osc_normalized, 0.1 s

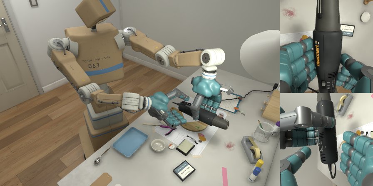R 693 229 1020, 17 92 -35, 12 -37 -92, 75, tips 0 -52 180, 43 49 184, 14 49 184, -14 49 184, -43 49 184. L 753 303 1014, 13 -10 -99, 31 -94 13, 57, tips 0 45 180, 43 -38 184, 14 -38 184, -14 -38 184, -43 -38 184. Camera 1215 -252 1605, -72 36 -59, 44 90 0

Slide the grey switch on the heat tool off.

[0.004, 0.014, -0.008, 0.000, 0.000, 0.000, 0.03, 0.000, 0.000, 0.000, 0.000, 0.000, 0.000, 0.000, 0.000, 0.000, 0.000, 0.000, 0.000, 0.000, 0.000, 0.000, 0.000, 0.000, 0.000, 0.000, 0.000, 0.000, 0.46, 0.000, 0.000, 0.000, 0.000, 0.000, 0.000, 0.000, 0.000, 0.000, 0.000, 0.000, 0.000, 0.000, 0.000, 0.000]
